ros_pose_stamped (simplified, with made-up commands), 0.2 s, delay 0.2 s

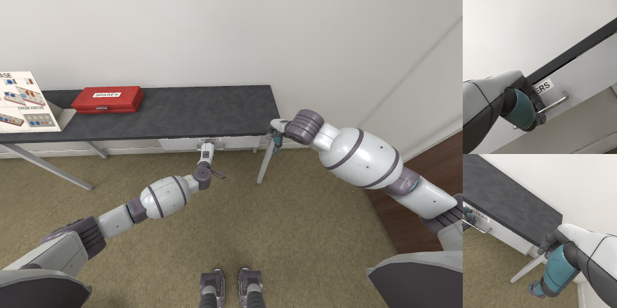R 598 -209 907, 0 0 -100, 100 1 0, 68, tips 21 14 153, 30 102 155, 6 102 154. L 712 99 709, 65 0 -76, -76 -1 -65, 6, tips 21 -46 153, 29 -72 154, 6 -73 154. Base. Head -2 56. Camera 160 -2 1477, 56 -2 -83, -4 -100 0
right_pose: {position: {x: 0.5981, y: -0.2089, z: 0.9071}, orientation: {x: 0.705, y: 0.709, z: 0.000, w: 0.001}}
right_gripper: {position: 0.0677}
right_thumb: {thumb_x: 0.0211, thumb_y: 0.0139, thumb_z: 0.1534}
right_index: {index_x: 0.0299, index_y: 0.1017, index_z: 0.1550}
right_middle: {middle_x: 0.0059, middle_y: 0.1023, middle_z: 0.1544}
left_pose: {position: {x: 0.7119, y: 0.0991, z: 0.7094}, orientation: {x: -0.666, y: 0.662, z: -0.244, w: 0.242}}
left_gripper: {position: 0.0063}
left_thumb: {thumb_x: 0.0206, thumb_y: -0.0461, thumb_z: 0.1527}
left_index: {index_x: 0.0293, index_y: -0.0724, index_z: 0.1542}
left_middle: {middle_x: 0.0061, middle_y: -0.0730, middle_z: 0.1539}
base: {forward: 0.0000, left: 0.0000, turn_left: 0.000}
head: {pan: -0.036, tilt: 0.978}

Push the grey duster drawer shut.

right_pose: {position: {x: 0.5983, y: -0.2092, z: 0.9068}, orientation: {x: 0.705, y: 0.709, z: 0.000, w: 0.000}}
right_gripper: {position: 0.0676}
right_thumb: {thumb_x: 0.0209, thumb_y: 0.0137, thumb_z: 0.1536}
right_index: {index_x: 0.0298, index_y: 0.1019, index_z: 0.1550}
right_middle: {middle_x: 0.0060, middle_y: 0.1019, middle_z: 0.1545}
left_pose: {position: {x: 0.7173, y: 0.0971, z: 0.7090}, orientation: {x: -0.664, y: 0.664, z: -0.245, w: 0.242}}
left_gripper: {position: 0.0000}
left_thumb: {thumb_x: 0.0246, thumb_y: -0.0671, thumb_z: 0.1447}
left_index: {index_x: 0.0291, index_y: -0.0582, index_z: 0.1491}
left_middle: {middle_x: 0.0058, middle_y: -0.0664, middle_z: 0.1513}
base: {forward: 0.0001, left: 0.0000, turn_left: 0.000}
head: {pan: -0.037, tilt: 0.977}
